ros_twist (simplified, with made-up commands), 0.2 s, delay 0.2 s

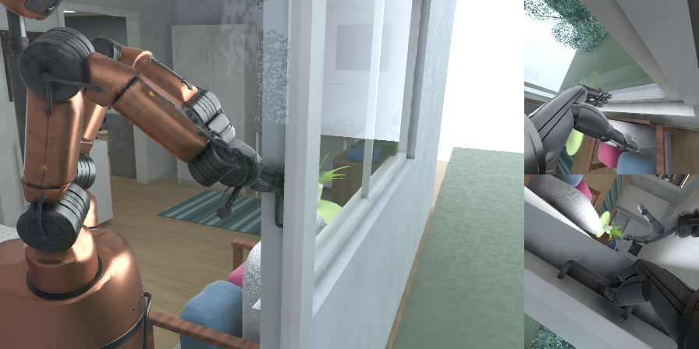R 496 -232 1397, 88 -14 -46, 15 99 0, 0, tips 13 39 102, 18 43 106, 4 32 100, -10 39 103. L 472 -21 1371, 0 0 -100, -100 0 0, 81, tips 13 10 103, 18 -89 104, 3 -89 105, -11 -90 102. Camera 142 -1086 1691, 32 91 -27, 94 -33 1

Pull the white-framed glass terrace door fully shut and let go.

right_twist: {linear: {x: -0.088, y: 0.079, z: 0.001}, angular: {x: 0.00, y: 0.03, z: 0.19}}
right_gripper: {position: 0.000}
right_thumb: {thumb_x: 0.000, thumb_y: 0.000, thumb_z: 0.000}
right_index: {index_x: -0.003, index_y: -0.007, index_z: -0.004}
right_middle: {middle_x: 0.000, middle_y: 0.000, middle_z: 0.000}
right_ring: {ring_x: 0.000, ring_y: 0.000, ring_z: 0.000}
left_twist: {linear: {x: 0.000, y: 0.000, z: 0.000}, angular: {x: 0.00, y: 0.00, z: 0.00}}
left_gripper: {position: 0.081}
left_thumb: {thumb_x: 0.000, thumb_y: 0.000, thumb_z: 0.000}
left_index: {index_x: 0.000, index_y: 0.000, index_z: 0.000}
left_middle: {middle_x: 0.000, middle_y: 0.000, middle_z: 0.000}
left_ring: {ring_x: 0.000, ring_y: 0.000, ring_z: 0.000}
